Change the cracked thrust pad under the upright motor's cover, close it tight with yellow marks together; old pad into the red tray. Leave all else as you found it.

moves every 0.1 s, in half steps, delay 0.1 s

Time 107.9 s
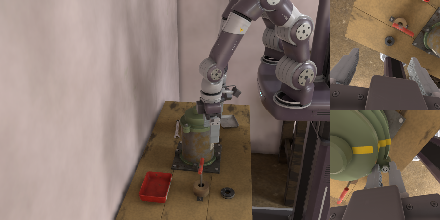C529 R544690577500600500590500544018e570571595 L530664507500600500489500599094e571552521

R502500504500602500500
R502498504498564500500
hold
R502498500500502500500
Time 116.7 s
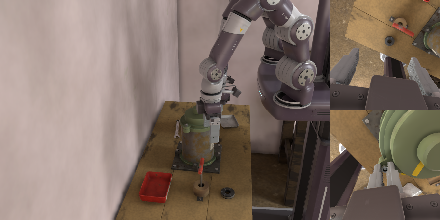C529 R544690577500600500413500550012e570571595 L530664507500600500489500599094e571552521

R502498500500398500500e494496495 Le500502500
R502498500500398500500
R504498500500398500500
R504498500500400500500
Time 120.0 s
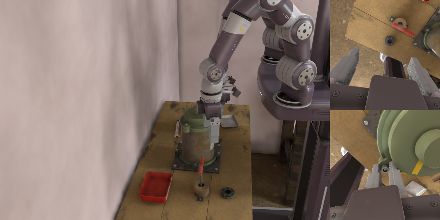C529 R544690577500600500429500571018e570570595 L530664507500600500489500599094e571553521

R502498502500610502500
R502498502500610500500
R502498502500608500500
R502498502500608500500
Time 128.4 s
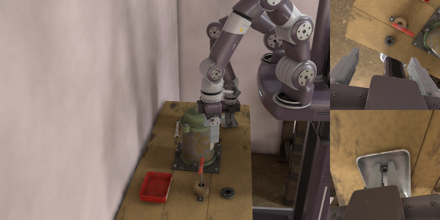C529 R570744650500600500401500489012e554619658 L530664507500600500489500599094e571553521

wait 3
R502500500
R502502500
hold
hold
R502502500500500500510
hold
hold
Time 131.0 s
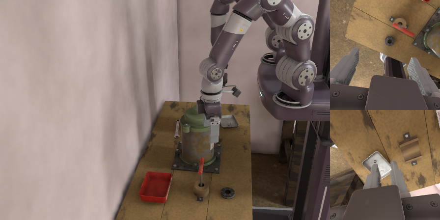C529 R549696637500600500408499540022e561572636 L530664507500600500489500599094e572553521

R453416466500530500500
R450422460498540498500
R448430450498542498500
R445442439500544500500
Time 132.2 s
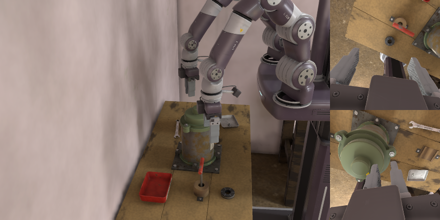C529 R516670593500600500473500596022e564564610 L530664507500600500489500599094e572553521

R468522406498544502500
R483530413498542502500
R496538426498536502500
R503540442498530502500
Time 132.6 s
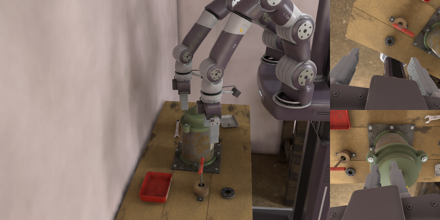C529 R510676573500600501504499600022e559573599 L530664507500600500489500599094e572553521

R507532459498522500500
R508520477498514500500
R505508492
hold
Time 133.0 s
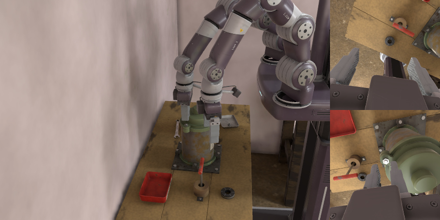C529 R511682565500600500518499598022e557580592 L530664507500600500489500599094e572553521

hold
hold
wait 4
R504514506500498500496
R506528505500494500500
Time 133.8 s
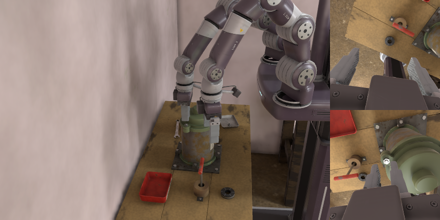C529 R511682565500600500518500598022e557580592 L530664507500600500489500599094e572553521

R504528504
R502522502
R502520504
R502518504
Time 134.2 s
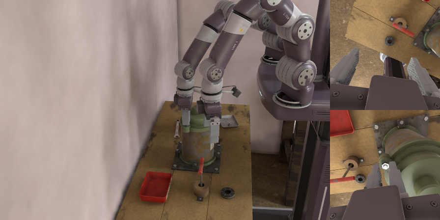C529 R511688566501600500515500599018e555584591 L530664507500600500489500599094e572553521

hold
hold
hold
R502500502500476502482
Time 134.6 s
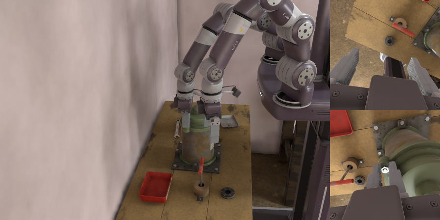C529 R511691566500600500516500599018e555585591 L530664507500600500489500599094e572553521

R502500502500450500500
R504498502500426500500
R504498502498410500500
R504498502500404500500
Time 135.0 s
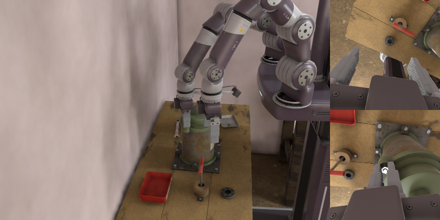C529 R511691566500600500481500598013e555585591 L530664507500600500489500599094e572553521

R504498502500402500500
R504498502500402500500
R504498502500402500500
R504498502500400498500
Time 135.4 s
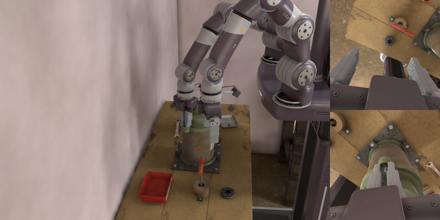C529 R511691566499600500420500560013e555585591 L530664507500600500489500599094e572553521

R504498502500400498500
R504498502500402500500
R504498502500402500500
R504498502500402500500
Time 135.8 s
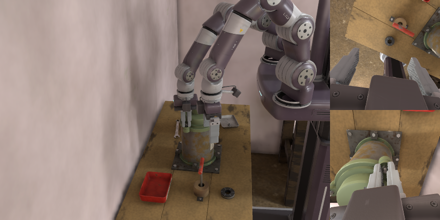C529 R511691566500600500401500487012e555585591 L530664507500600500489500599094e572553521

R504498502500402500500
R504498502500402500500
R504498502500402500500
R504498502500402500500
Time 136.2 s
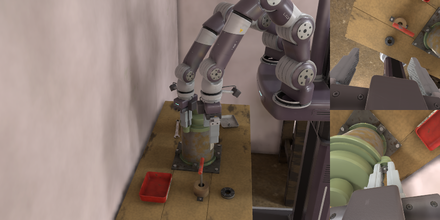C529 R511691566500600500436500423012e555585591 L530664507500600500489500599094e572553521

R504498502500402500500
R504498502500400498500
R504498502500408498500
R504498502500444500500
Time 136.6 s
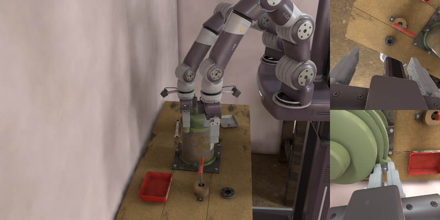C529 R511691566500600500506500400013e555585591 L530664507500600500489500599094e572553521

R504498502500482500500
hold
R504498502500500500500
R504498502500504500510
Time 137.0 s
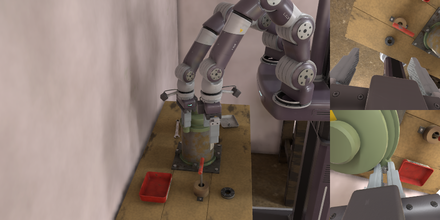C529 R511691566499600500531500405012e555585591 L530664507500600500489500599094e572553521

R504498502500524500506
R502498502500548500500
R502498502500578500500
R502498502500600500500
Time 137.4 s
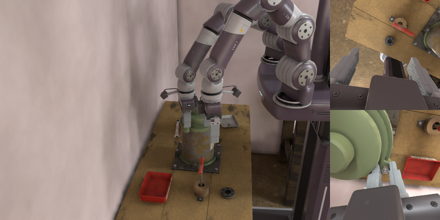C529 R511691566500600500506500400018e555585591 L530664507500600500489500599094e572553521

R502498502500608500500
R502498502500610500500
R502498502500608502500
R502498502500610502500
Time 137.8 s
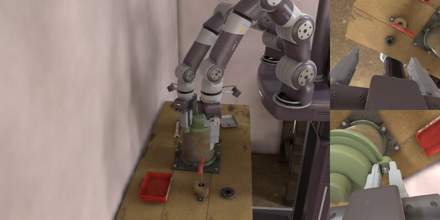C529 R511691566500600500431500428018e555585591 L530664507500600500489500599094e572553521

R502498500500610500500
R502498500500608500500
R502498502500608500500
R502498502500610500500
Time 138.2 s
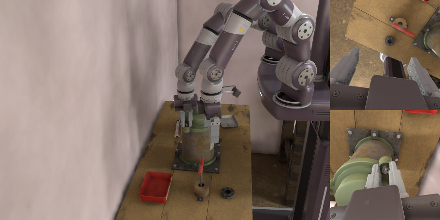C529 R511691566500600500400500503018e555585591 L530664507500600500489500599094e572553521

R502498502500610500500
R502498502500610500500
R502498502500610500500
R502498502500610500500
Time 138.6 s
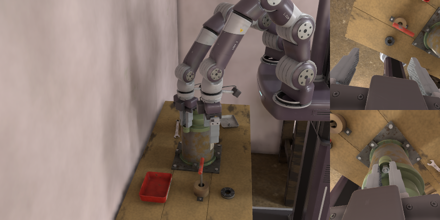C529 R511691566500600500435500576018e555586591 L530664507500600500489500599094e572553521

R502498502500610502500
R502498502500608502500
R502498502500608500500
R502498502500610500500
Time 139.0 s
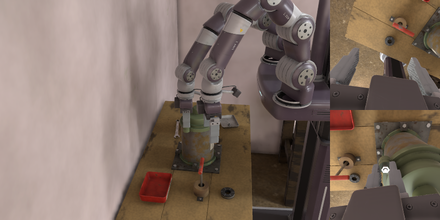C529 R511691566500600500513500599018e555586591 L530664507500600500489500599094e572553521

R502498502500610502500
R502498502500610502500
R502498502498610500500
R502498502498608500500e494494499 Le498502500
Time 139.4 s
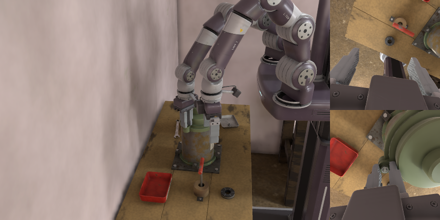C529 R511691566500600500583500556018e555586591 L530664507500600500489500599094e572553521

R502498502500608500500
R502500502500600500500
R502498502500562502500
R502498502500522502500
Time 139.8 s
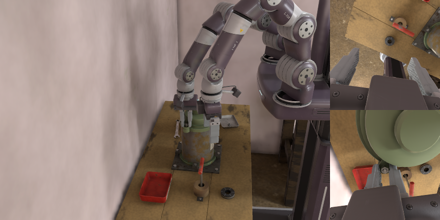C529 R511691566500600500599500484018e554585591 L530664507500600500489500599094e572553521

R504498502
hold
R502498502500496500482
R502498502500476500500
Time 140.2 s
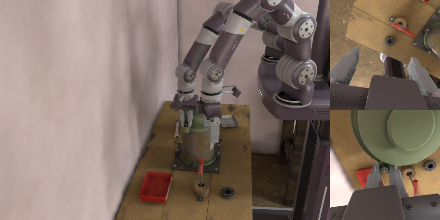C529 R511691566500600500598500480018e555585591 L530664507500600500489500599094e572553521

R504498502500452498500
R504498502500426500500
R504498502500410500500
R504498502500400500500
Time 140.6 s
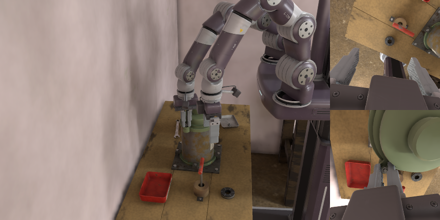C529 R511691566499600500597501523013e555585591 L530664507500600500489500599094e572553521

R504498502500398498500
R504498502500400498500
R504498502500400500500
R504498502500400500500
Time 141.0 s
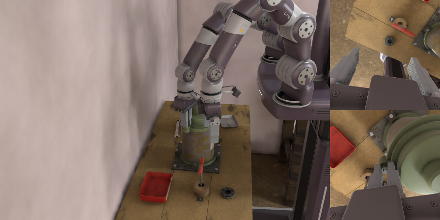C529 R511691566500600500554500584012e555585591 L530664507500600500489500599094e572553521

R504498502500398500500
R504498502500398498500
R504498502500400498500
R504498502500400500500
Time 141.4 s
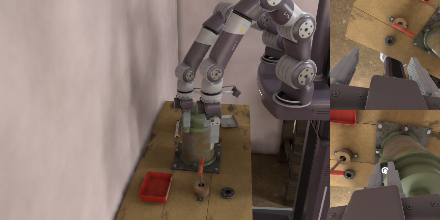C529 R511691566500600500480500598012e555585591 L530664507500600500489500599094e572553521

R504498502500398500500
R504498502500398500500
R504498502500400500500
R504498502500398500500
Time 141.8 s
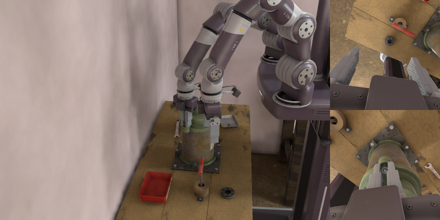C529 R511691566500600500417500556012e555585591 L530664507500600500489500599094e572553521

R504498502500398500500
R504498502500398500500
R504498502500400500500
R504498502500400500500
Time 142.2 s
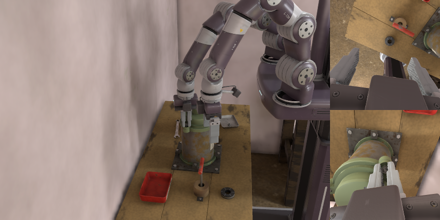C529 R511691566500600500402500482012e555585591 L530664507500600500489500599094e572553521

R504498502500398500500
R504498502500400500500
R504496502500400500500
R504496502500398500500
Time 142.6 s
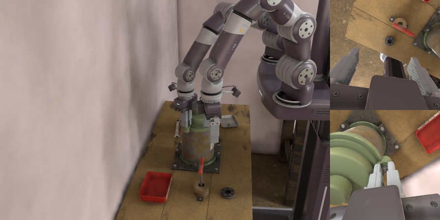C529 R511691566500600500442500419012e555585591 L530664507500600500489500599094e572553521

R504496502500400500500
R504496502500400500500
R504496502500406498500
R504496502500440498500
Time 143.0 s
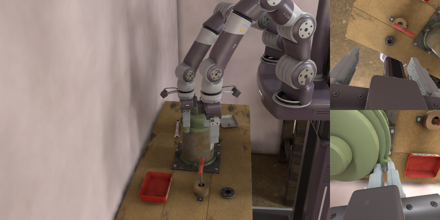C529 R511691566499600500514500401012e555585591 L530664507500600500489500599094e572553521

R504496502500480500500
hold
hold
R504498502500524500510
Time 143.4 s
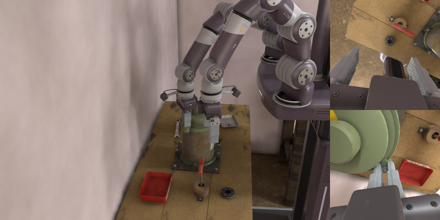C529 R511691566500600500532500405012e555585591 L530664507500600500489500599094e572553521

R504498502500552500506
R502496502500578500500
R502498502500598500500
R502498502500608500500
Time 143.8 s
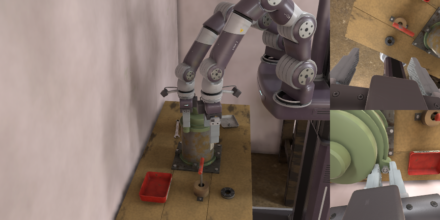C529 R511690566500600500487500401018e555585591 L530664507500600500489500599094e572553521

R502498502500610500500
R502498502500610500500
R502498502500608500500
R502498502500610500500
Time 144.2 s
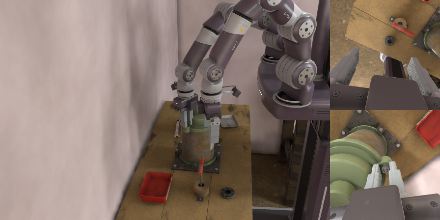C529 R511691566500600500417500444018e555585591 L530664507500600500489500599094e572553521

R502498502500610500500
R502498502502608500500
R502498500502610500500
R502498500500610500500
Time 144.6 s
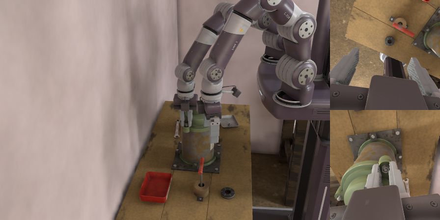C529 R511691566500600500403500524018e555585591 L530664507500600500489500599094e572553521

R502498502500608502500
R502498504500610502500
R502498502500608500500
R502498502500610500500
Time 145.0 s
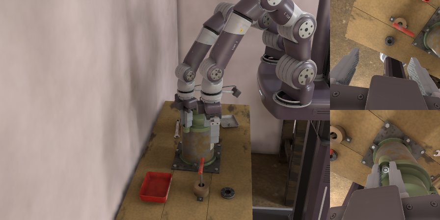C529 R511691566500600500453500588018e555585591 L530664507500600500489500599094e572553521

R502498502500610500500
R502498502500610500500
R502498502500610502500
R502498502500610502500
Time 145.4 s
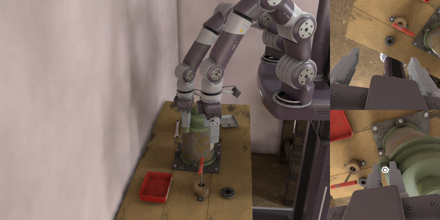C529 R511691566500600500534500594018e555585591 L530664507500600500489500599094e572553521

R502498502500608500500
R502498502500608500500
R502498502500610502500
R502498502500610502500
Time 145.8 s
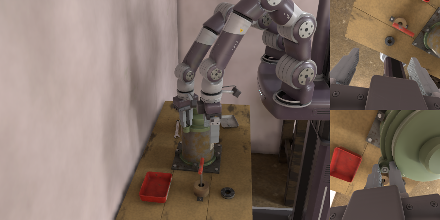C529 R511691566500600500593500538018e555585591 L530664507500600500489500599094e572553521

R502498502500602500500
R502498502500562500500
R502498502500522502500
hold
